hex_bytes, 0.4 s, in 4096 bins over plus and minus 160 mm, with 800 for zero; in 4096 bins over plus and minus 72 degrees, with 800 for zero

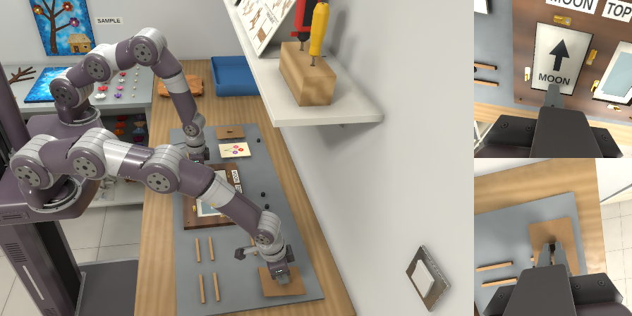R 155 871 566, 30 95 3, 14 -1 -99, 11. L -118 861 970, 1 100 2, 16 2 -99, 0. Base. Camera 1709, 2 62 78, 100 -3 0

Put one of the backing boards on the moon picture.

800800800800800800EC77DE8067A8800800800930800800800
